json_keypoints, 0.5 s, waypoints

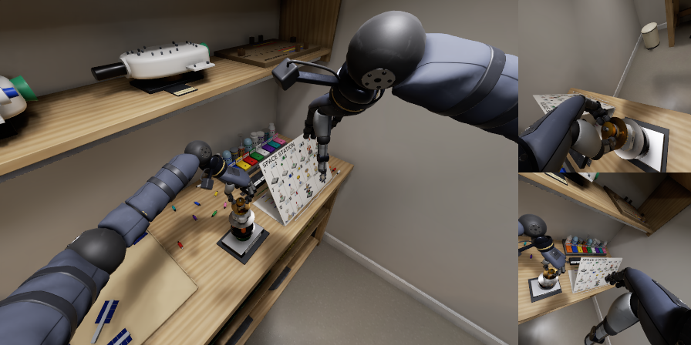R 493 -130 527, 0 0 -100, 100 0 0, 96, tips 15 -12 123, 21 106 124, 4 106 125, -13 107 122, -28 104 102. L 623 43 235, 0 1 -100, -16 99 1, 29, tips 16 -24 124, 23 -68 125, 7 -69 125, -10 -41 58, -22 -40 53. Base. Head -2 41. Camera 135 -3 775, 76 -3 -65, -3 -100 0
{"right": {"points": [492.8, -129.7, 647.2, 434.7, -129.6, 527.2, 550.7, -129.6, 527.1], "thumb": [14.9, -12.0, 123.1], "index": [21.1, 105.7, 124.2], "middle": [3.9, 106.3, 125.3], "ring": [-12.5, 106.7, 121.6], "little": [-28.1, 104.4, 102.2]}, "left": {"points": [622.9, 42.4, 354.7, 618.9, 67.8, 234.9, 626.6, 18.9, 234.5], "thumb": [16.2, -24.5, 124.4], "index": [23.5, -68.5, 125.0], "middle": [6.7, -69.4, 124.9], "ring": [-9.8, -41.0, 58.3], "little": [-21.9, -39.8, 52.6]}, "base": [0.0, 0.0, 0.000], "head": [-0.034, 0.710]}

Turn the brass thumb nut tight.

{"right": {"points": [492.2, -129.3, 647.4, 434.2, -129.3, 527.4, 550.2, -129.3, 527.4]}, "left": {"points": [622.3, 43.8, 354.9, 598.8, 54.5, 234.9, 644.9, 31.8, 234.8], "thumb": [15.2, -24.0, 124.4], "index": [23.5, -69.5, 125.0], "middle": [6.7, -69.6, 125.0], "ring": [-9.7, -39.7, 64.9], "little": [-21.3, -38.8, 56.8]}, "base": [-0.3, 0.0, 0.000]}
